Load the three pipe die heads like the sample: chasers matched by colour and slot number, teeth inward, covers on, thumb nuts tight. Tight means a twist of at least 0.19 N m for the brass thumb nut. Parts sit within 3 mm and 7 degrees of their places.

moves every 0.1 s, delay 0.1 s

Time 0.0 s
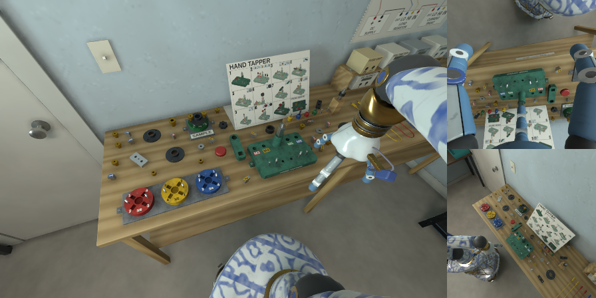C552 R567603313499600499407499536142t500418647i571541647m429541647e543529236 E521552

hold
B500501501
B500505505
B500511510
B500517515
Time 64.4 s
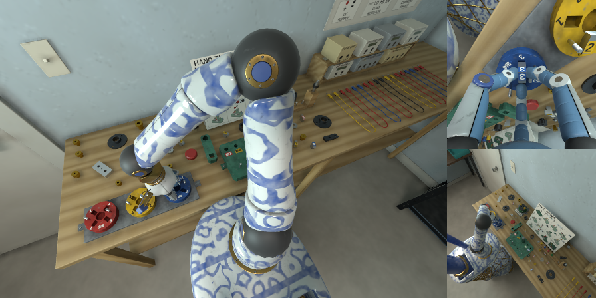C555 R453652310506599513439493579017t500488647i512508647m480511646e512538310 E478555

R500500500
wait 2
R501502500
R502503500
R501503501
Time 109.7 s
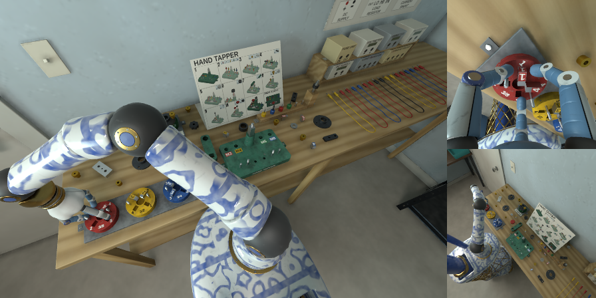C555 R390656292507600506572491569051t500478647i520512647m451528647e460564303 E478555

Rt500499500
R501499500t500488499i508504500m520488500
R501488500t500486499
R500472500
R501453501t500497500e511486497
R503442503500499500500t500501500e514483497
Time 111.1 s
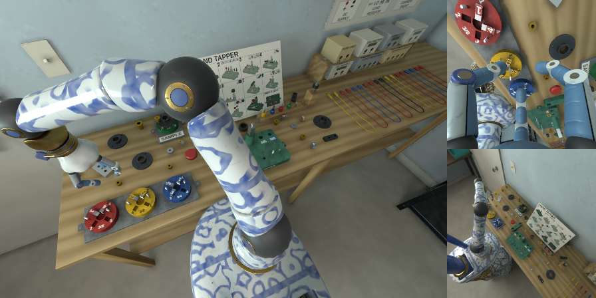C555 R411626315508599507545490589049t500467647i528516647m471516647e486545308 E478555

R549500548500483497500
R550499548500483497500e535492505
R550499546500484497500e534493504
R552500545500485497500e532494501
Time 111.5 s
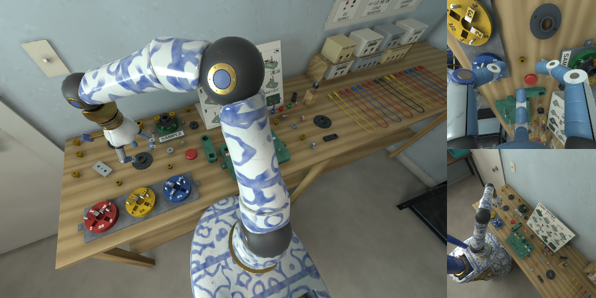C555 R432625336508599509520490597049t500467647i528516647m471516647e503540311 E478555

R553500543501485497500e531494498
R554500542501486497500
R555499540501486498500
R556500538500486498500
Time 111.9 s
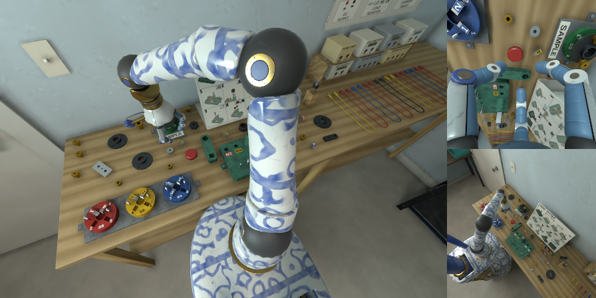C555 R454625355509599511498489599049t500467647i528516647m471516647e516537310 E478555

R559500536500486497500e527499496
R560500534501486497500e527500496
R561500531501487498500e527500495
R561499529501487498500e526501496
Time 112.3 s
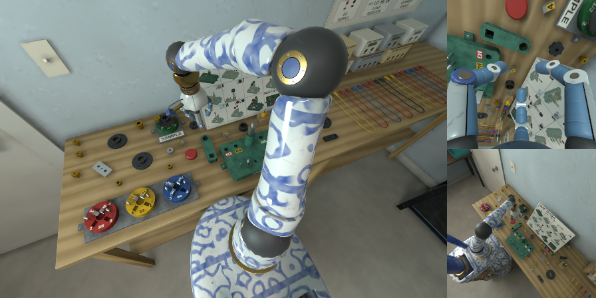C555 R479625371508599513477489597049t500467647i528516647m471516647e528536308 E478555

R562499528501486497500e527503497
R562500527501485497500e528505497
R563500524501485498500e529506497
R565500522502485498500e530508497
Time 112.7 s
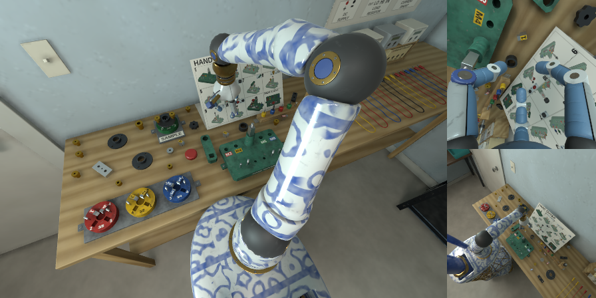C555 R505625383507599516457489590049t500467647i528516647m471516647e541538307 E478555

R565500521502485498500e532510497
R565500520501484498500e533513498
R566499518501483498500e533516498
R567500517502482498500e534519498
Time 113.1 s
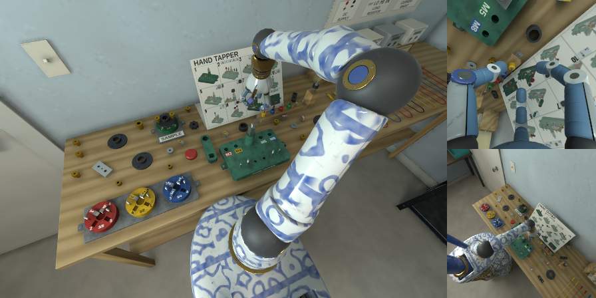C555 R532625393504598519437488577049t500467647i528516647m471516647e555543306 E478555

R567500516502482498500e535521499
R566500516502481498500e534524501
R566500516502480498500e532528503
R565502515503480498500e529531506
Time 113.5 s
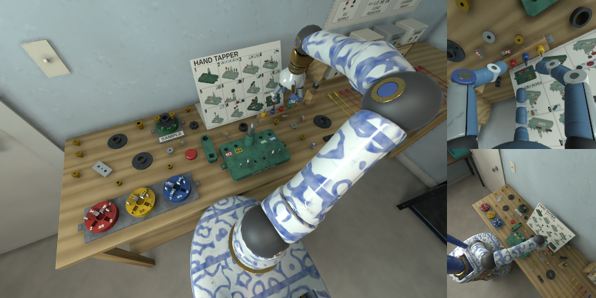C555 R560625400500598522419487557049t500467647i528516647m471516647e570552306 E478555

R557511514503482498500e525532508
R547522512502484498500e521532510
R533539510502488499500e518531509
R521551507501493499500e516530507
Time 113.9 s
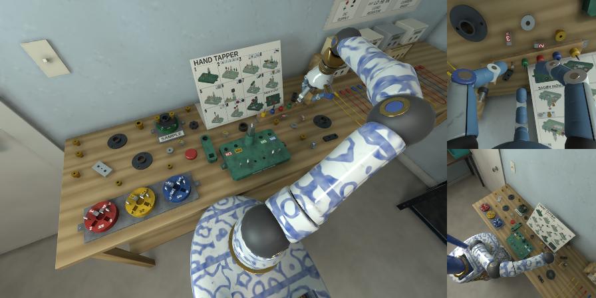C555 R585630407495597524406487532049t500467647i528516647m471516647e581566310 E478555

R510547504501496499500
R503535502
R500519500
hold
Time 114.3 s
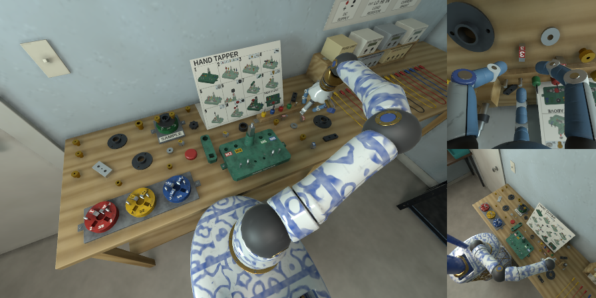C555 R591647408493597525404487524049t500467647i528516647m471516647e586576312 E478555

R499500500
hold
hold
hold
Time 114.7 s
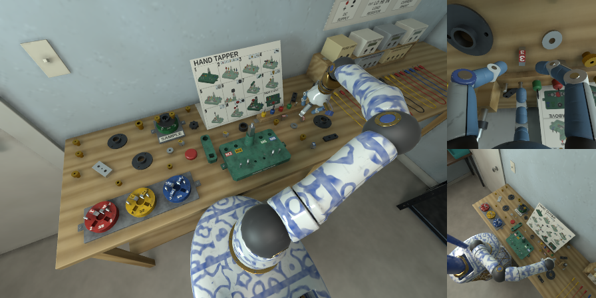C555 R591650408493597525404487525049t500467647i528516647m471516647e586577312 E478555

R499505500500501500500
R499511500500502500500
R499514501
R500514501500501500500
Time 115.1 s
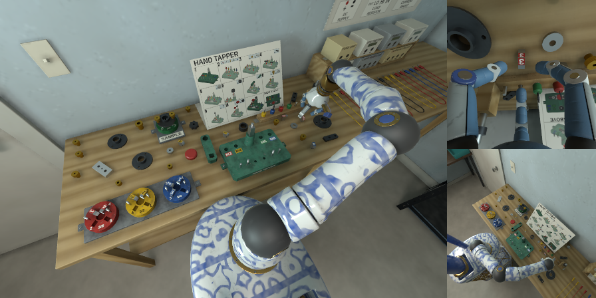C555 R591653408494597525404487526049t500467647i528516647m471516647e587577313 E478555

R500514500
R500514500
R500512500
R500509500
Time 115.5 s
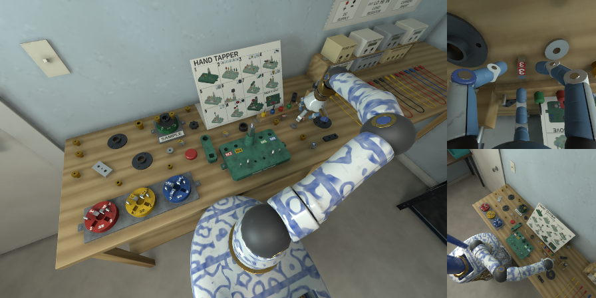C555 R591659409494597525405487527049t500467647i528516647m471516647e587580314 E478555

R499505500
hold
hold
hold
Rt500513502i492495502m485509501
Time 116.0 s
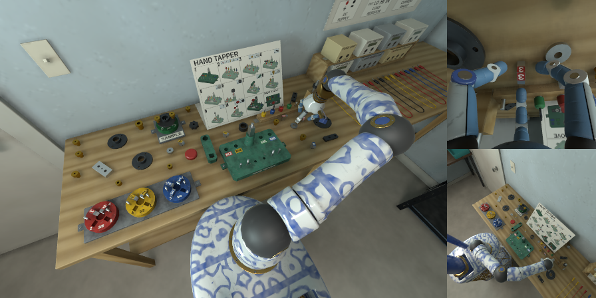C555 R590661409494597525405487527049t500467647i528516647m471516647e587581314 E478555

hold
Rt500514501i491495501m485509500
Rt500512498i488493498m490506498
Ri491495498
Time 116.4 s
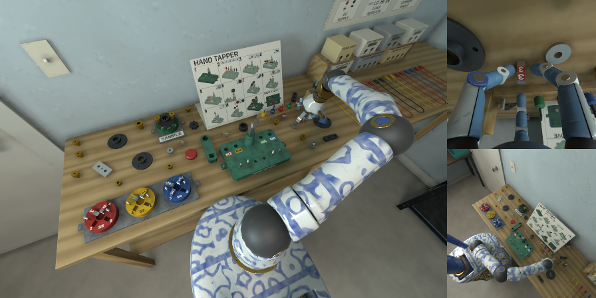C555 R590661409494597525405487527046t500480649i521512649m458524648e587581314 E478555

hold
Rt500503499i497498499m498501500
Rt500504499i495497498
Rt500505498i494496497
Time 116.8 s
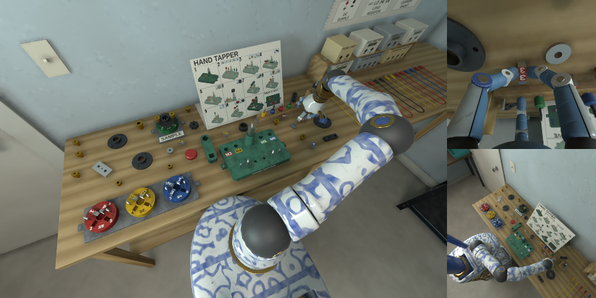C555 R590661409494597525405487527040t500487647i514508647m452528646e587581314 E478555

Rt500506498i493494496
Rt500506498i492492496
Ri492491495
R500497500i491489495
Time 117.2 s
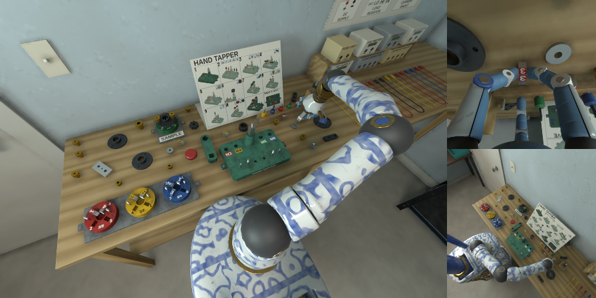C555 R590661409494597525405487527039t500488647i512508647m451528647e587581314 E478555

R500487500
R500477500
R500473500
R500475499e498492497
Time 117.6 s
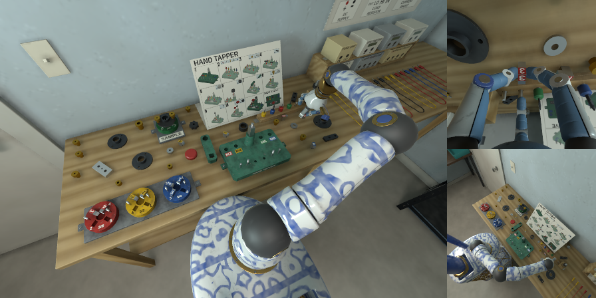C555 R590656409494597525405487527039t500488648i512507647m451528647e587578313 E478555

R500484500
R500494500
hold
hold
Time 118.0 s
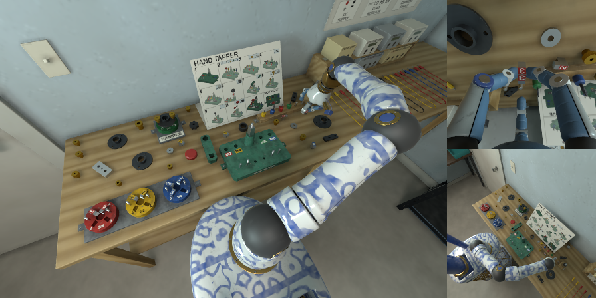C555 R590649409494597525405487527039t500487648i512507647m451528647e586576313 E478555

hold
hold
Re504506499
Re510516497
Re514524496
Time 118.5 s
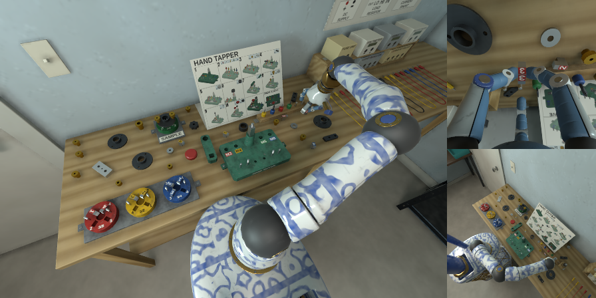C555 R590649409494597525404487527039t500487648i512507647m451528647e587577312 E478555

Re514528497
Re512529498
R500501500e510530500
Re507524499
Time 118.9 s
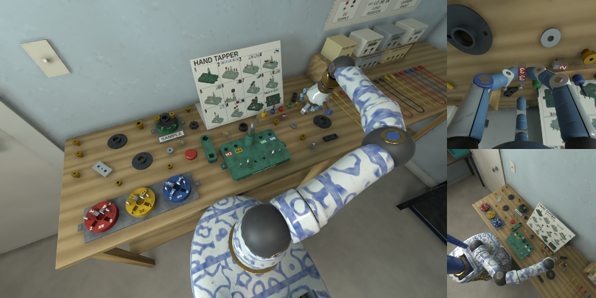C555 R590649409494597525404487526039t500487648i512507647m451528647e592588311 E478555

R501500500500501500500
hold
hold
hold
R495487495500499500500
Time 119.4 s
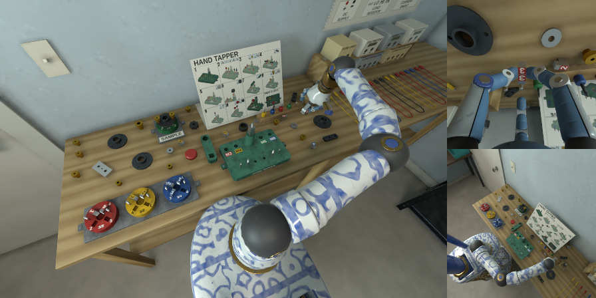C555 R591649409494597525405487527039t500487648i512507647m451528647e594594311 E478555

R488474489
R479463481500498500500e502479483
R471459473500496500500e503477478
R463463465500495500500e504477472
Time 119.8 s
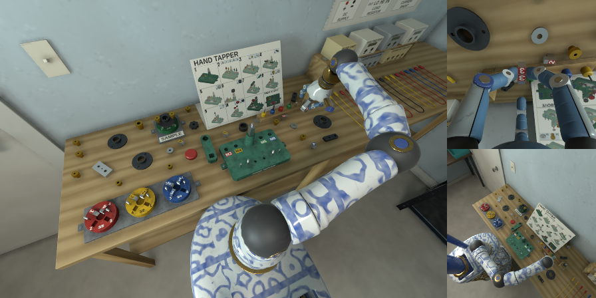C555 R587642406494597525404487526039t500487648i512507647m451528647e594588307 E478555

R457473459500494501500e504479469
R452485456499493501500e504484469
R450494455499493501500e503489472
R448498456499493501500e502491475
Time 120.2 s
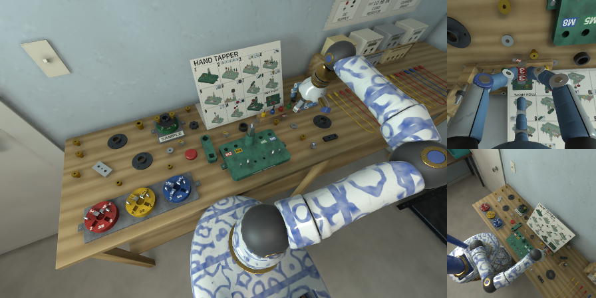C555 R571629390493596526403488519039t500487648i512507647m451528647e596579294 E478555

R447500456499492502500e501493479
R446500457499491502500e500494485
R445500459499490501500e498493491
R443500462499490501500e496492499
